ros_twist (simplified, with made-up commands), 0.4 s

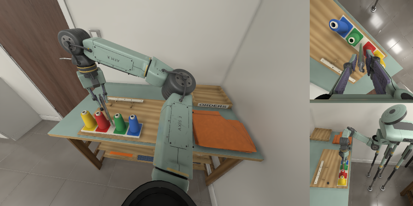R 602 292 1004, 0 0 -100, -65 76 0, 24. Base. Camera 240 7 1311, 76 7 -64, 9 -100 0

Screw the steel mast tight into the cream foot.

twist: {linear: {x: 0.001, y: 0.000, z: 0.000}, angular: {x: 0.00, y: 0.00, z: 0.00}}
gripper: {position: 0.000}
cmd_vel: {linear: {x: 0.000, y: 0.000}, angular: {z: 0.000}}
